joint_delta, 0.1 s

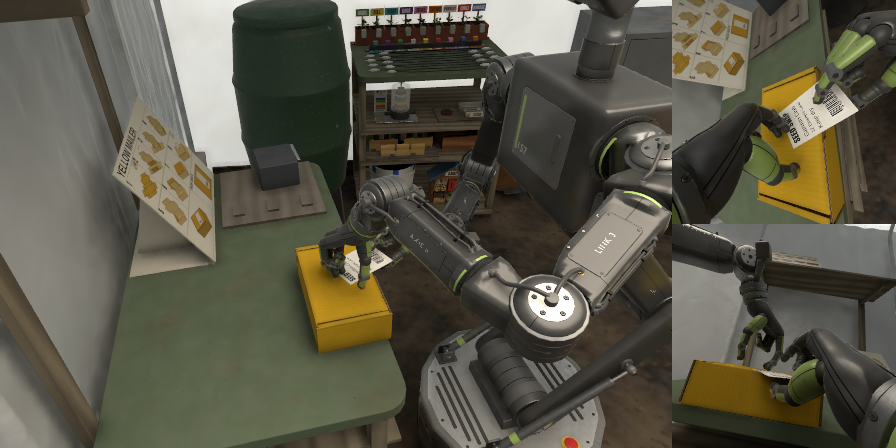R joints -5 23 -48 113 -107 -36 132, 408 -8 858, 82 50 -28, 41 -16 90, 23, tips 15 20 125, 16 73 126, 6 43 74, -10 40 66, -21 39 60. L joints 72 32 -73 102 66 -72 4, 486 55 872, 5 20 -98, -49 86 15, 49, tips 15 -14 124, 24 -79 126, 6 -79 125, -10 -40 67, -22 -39 59. Torso joints 361. Base. Camera 639 728 1504, -15 -79 -59, -98 22 -3

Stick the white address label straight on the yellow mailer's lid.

R536568484503491521590494t500505500i500495500m500500500r500500500l500500500 L499498495495496498499502t500500500i500495500m500500500r500500499l500500500 B500500500
